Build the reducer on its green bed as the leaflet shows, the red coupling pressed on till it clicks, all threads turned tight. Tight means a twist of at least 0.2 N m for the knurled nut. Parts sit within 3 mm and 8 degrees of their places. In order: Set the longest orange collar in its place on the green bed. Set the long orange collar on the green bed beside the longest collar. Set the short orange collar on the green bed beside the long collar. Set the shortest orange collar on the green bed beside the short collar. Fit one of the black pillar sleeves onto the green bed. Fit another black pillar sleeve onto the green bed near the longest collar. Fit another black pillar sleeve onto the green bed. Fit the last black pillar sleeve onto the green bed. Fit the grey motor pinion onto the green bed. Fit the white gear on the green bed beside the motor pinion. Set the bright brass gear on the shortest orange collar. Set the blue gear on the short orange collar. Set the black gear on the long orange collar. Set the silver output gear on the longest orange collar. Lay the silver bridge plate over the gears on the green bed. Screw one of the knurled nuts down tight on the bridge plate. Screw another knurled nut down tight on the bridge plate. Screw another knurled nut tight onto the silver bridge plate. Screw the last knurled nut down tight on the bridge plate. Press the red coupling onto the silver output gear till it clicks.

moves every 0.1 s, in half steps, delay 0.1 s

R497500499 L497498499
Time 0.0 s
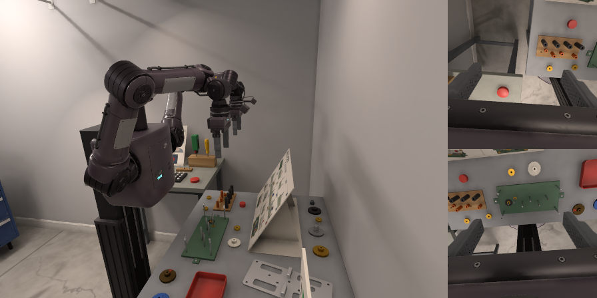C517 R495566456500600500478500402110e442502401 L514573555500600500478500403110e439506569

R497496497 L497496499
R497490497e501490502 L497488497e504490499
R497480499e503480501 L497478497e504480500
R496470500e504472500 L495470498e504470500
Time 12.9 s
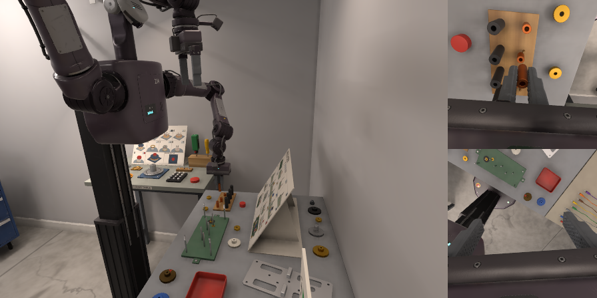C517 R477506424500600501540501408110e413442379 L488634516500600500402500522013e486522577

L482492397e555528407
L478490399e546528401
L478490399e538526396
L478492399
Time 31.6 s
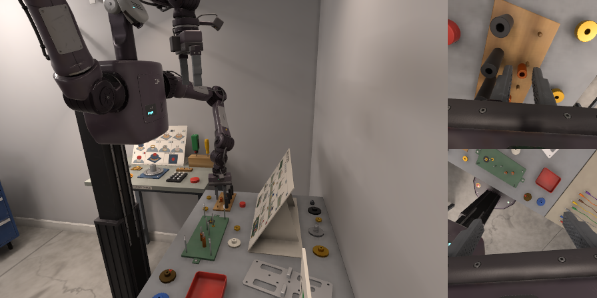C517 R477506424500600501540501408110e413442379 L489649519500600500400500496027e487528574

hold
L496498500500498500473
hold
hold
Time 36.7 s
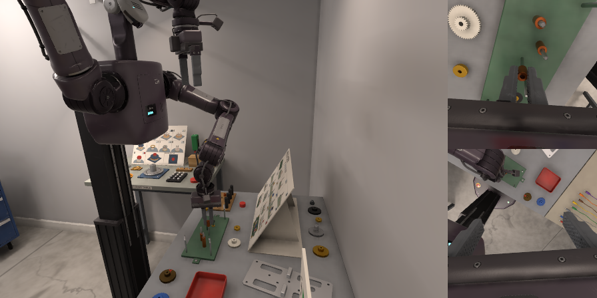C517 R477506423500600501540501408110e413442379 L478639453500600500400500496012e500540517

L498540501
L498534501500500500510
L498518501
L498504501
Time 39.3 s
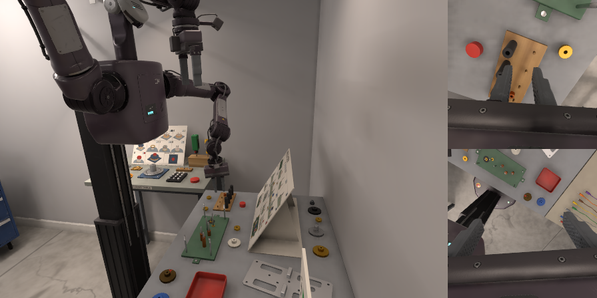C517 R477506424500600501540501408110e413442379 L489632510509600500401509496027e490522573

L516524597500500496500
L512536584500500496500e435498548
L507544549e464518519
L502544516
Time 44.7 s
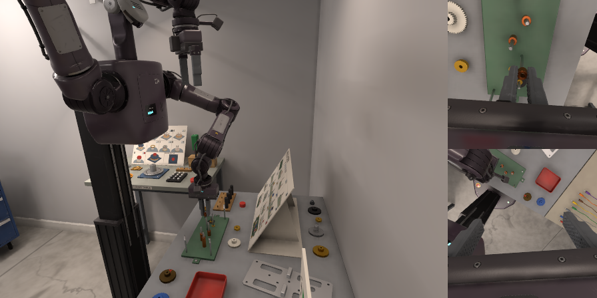C517 R477506423500600501540501408110e413442379 L475634461500600500402500522012e501539525

hold
hold
hold
hold
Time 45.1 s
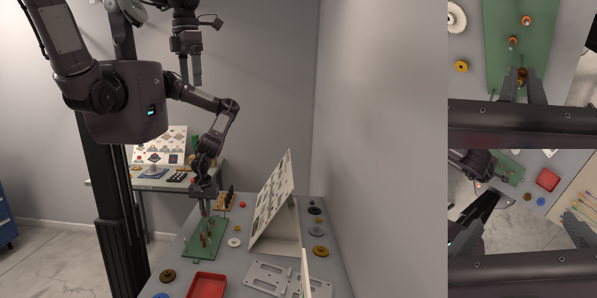C517 R477506423500600501540501408110e413442379 L475634461500600500402500522012e501539526

L500502504
L500506504
L500508504
L499508503
L499508503
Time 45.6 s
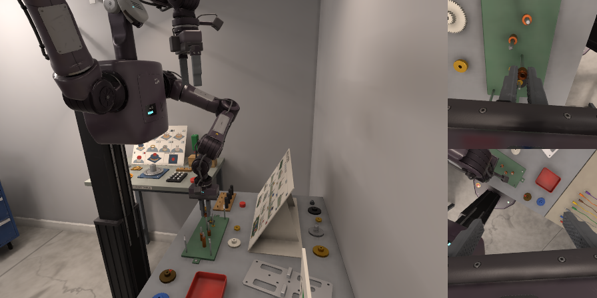C517 R477506423500600501540501408110e413442379 L475635462500600500402500522012e501540526

L498508501
L498506501
hold
hold
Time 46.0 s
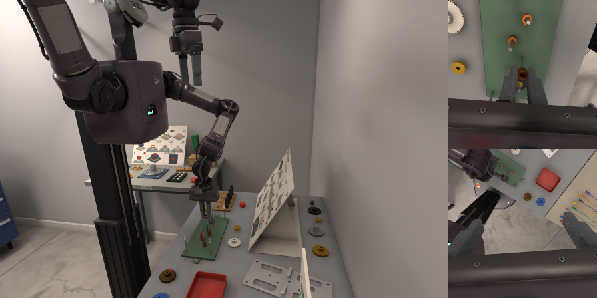C517 R477506423500600501540501408110e413442379 L475637462500600500402500522012e500541526

hold
L499518503
L499538503
L499546503
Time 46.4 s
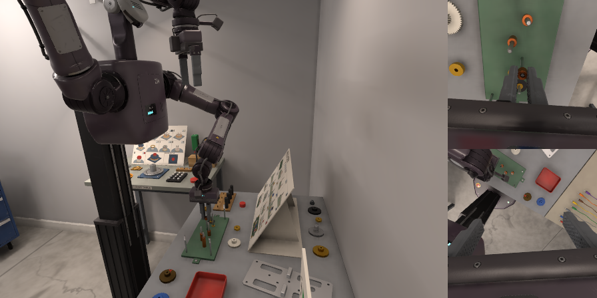C517 R477506423500600501540501408110e413442379 L475640462500600500402500522012e500541526

L499544503
L499540503
L499534503502500499510
L499518503
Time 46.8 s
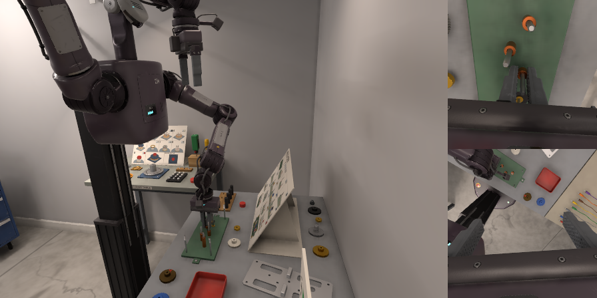C517 R477506423500600501540501408110e413442379 L475649462500600500402500522012e498546525

hold
L499500503
hold
hold
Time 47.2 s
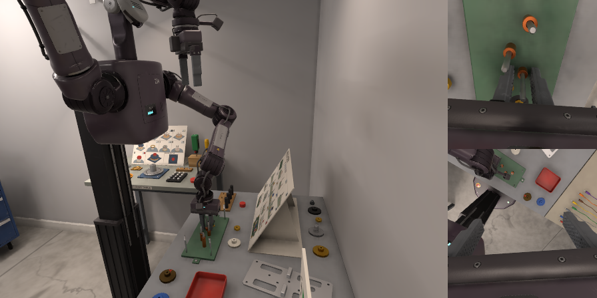C517 R477506423500600501540501408110e413442379 L475651462500600501402500522022e497547524

hold
hold
L497466499
L498434501e518468508
L500414504e523458510
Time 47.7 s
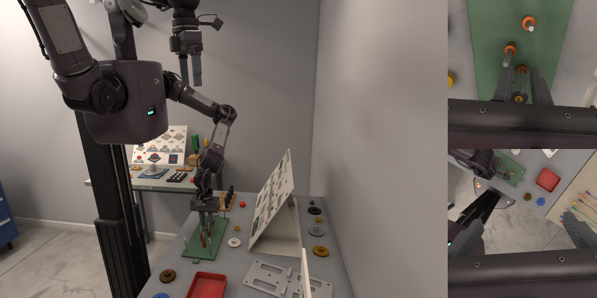C517 R477506423500600501540501408110e413442379 L475646462500600500402500522022e498546525

L503408512500500500508
L513426538e524446538
L525454567e520440561
L532480589e506454584
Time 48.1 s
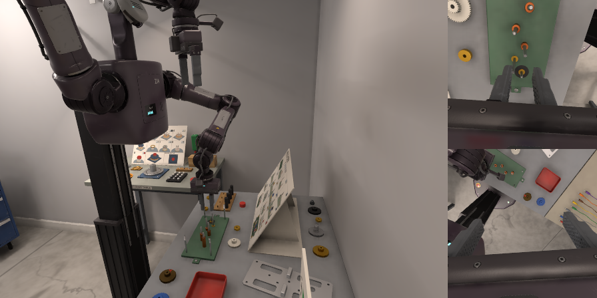C517 R477506423500600501540501408110e413442379 L477629467500600500403500522030e503536529

L535498596e491470596
L535504596e478480601
L534506594e468484603
L534506594
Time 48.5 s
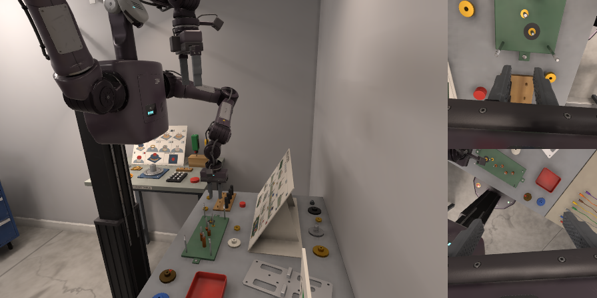C517 R477506424500600501540501408110e413442379 L485628488500600500402500522030e501528550

L534504594
L535504592
L535504592
L535504592
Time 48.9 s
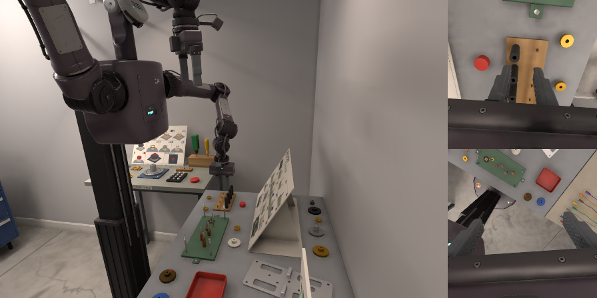C517 R477506424500600501540501408110e413442379 L493629508500600500403500522030e492523571

L532506584e456476552
L520514561e474486528
L512522534
L505516513
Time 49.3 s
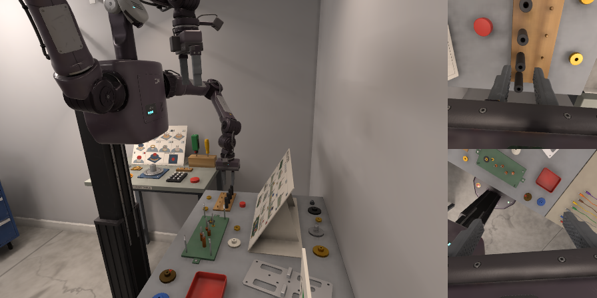C517 R477506424500600501540501408110e414442379 L500632525500600500403500522030e482519582

hold
hold
hold
hold
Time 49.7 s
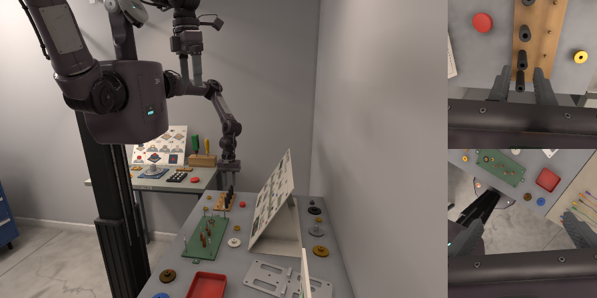C517 R477506424500600501540501408110e413442379 L500634526500600500403500522030e482519582

hold
L497518499
L499540498
L497546499
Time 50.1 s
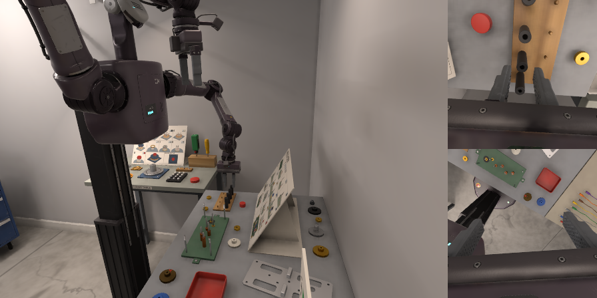C517 R477506424500600501540501408110e413442379 L500637526500600500403500522030e482520582

L497544499
L497540497
L497534499
L497518499
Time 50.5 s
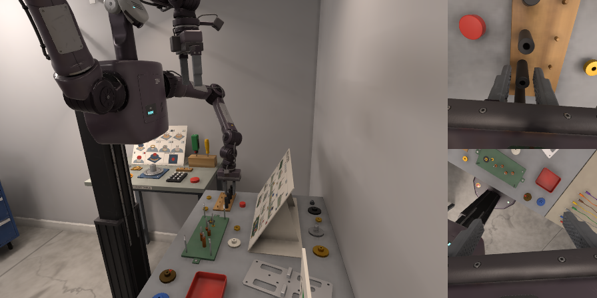C517 R477506424500600501540501408110e413442379 L500646525500600501402500522030e485525578

hold
hold
L497498499499500498470
hold
hold
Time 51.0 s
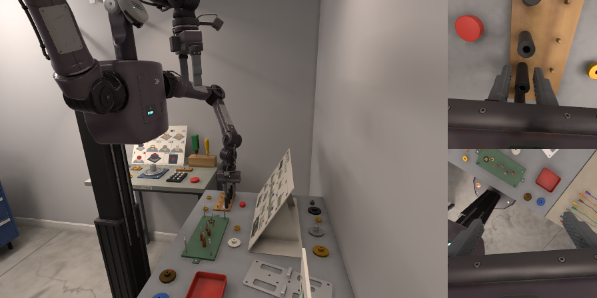C517 R477506424500600501540501408110e413442379 L500648525500600500403500522030e485526577

hold
hold
hold
hold
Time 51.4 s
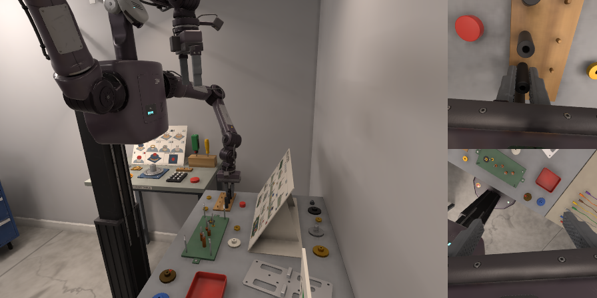C517 R477506424500600501540501408110e413442379 L500648525501600500403500522016e485526578

hold
L499468498
L497436497
L488420487e493464516
L477420470
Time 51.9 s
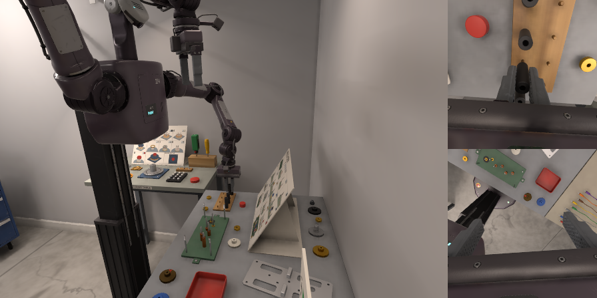C517 R477506424500600501540501408110e413442379 L500639525501600500402501522016e483523580

L461442447501500502500
L447470429
L442484420
L441488418e549522435
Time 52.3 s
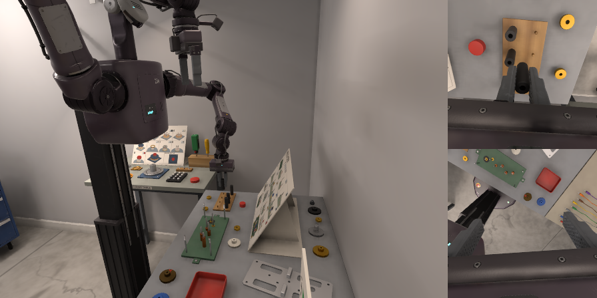C517 R477506424500600501540501408110e414442379 L492629515500600500402500522016e486521578

L439488419
L439488419
L443488422
L446490429
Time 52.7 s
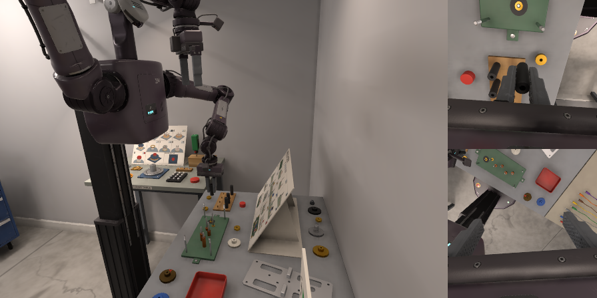C517 R477506424500600501540501408110e414442379 L478626494500600500403500522016e496526562

L459502447
L475514469e510518455
L488512487
L497504499
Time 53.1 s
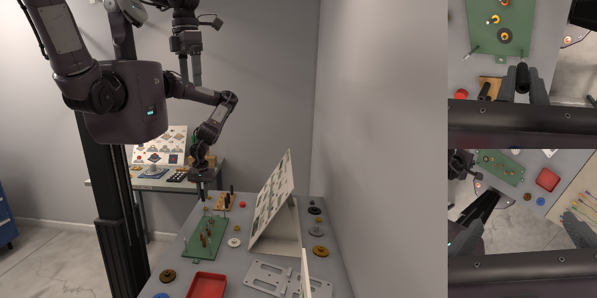C517 R477506423500600501540501408110e414442379 L471627485500600500403500522016e501532547

hold
hold
L498500501
L498502501
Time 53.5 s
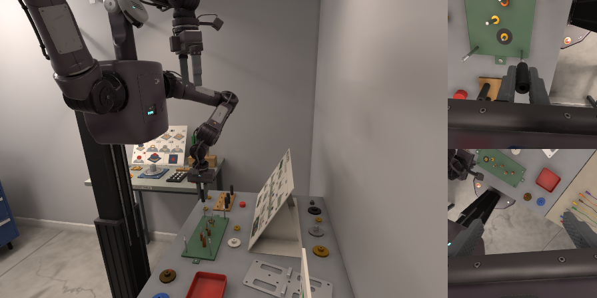C517 R477506424500600501540501408110e413442379 L471627485500600500402500522016e501533547

L499506503
L499508503
L498508501
L498508501
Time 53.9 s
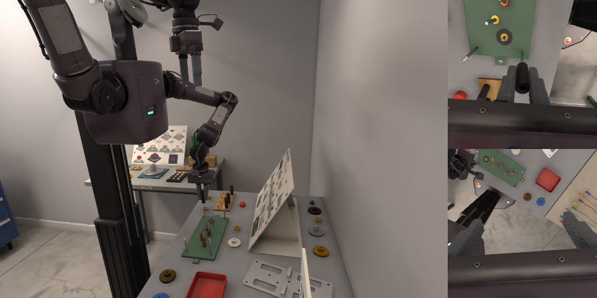C517 R477506423500600501540501408110e413442379 L471629485500600500402500522016e500533547

L498508501
L498506501
hold
hold
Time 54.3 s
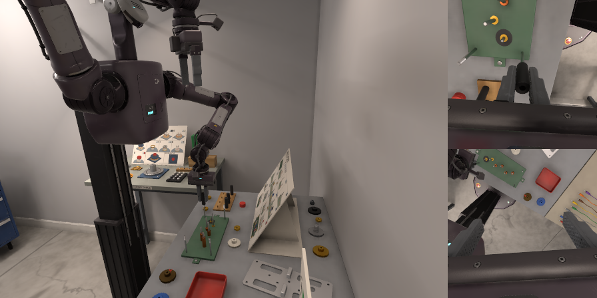C517 R477506423500600501540501408110e413442379 L471631485500600500402500522016e500534547

L498498501
L498502501
L498522501
L498544501
L498552501
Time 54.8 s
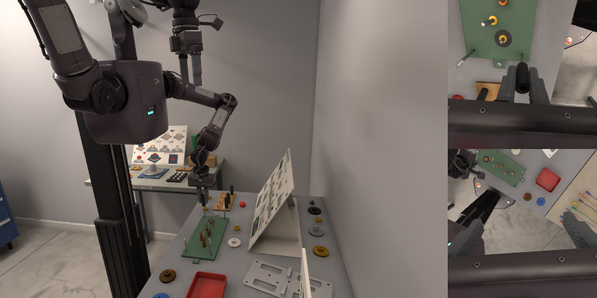C517 R477506423500600501540501408110e413442379 L471633485500600500403500522016e500535547

L498552501
L498548501e494516491
L497542499499500498510
L498524501499500498509
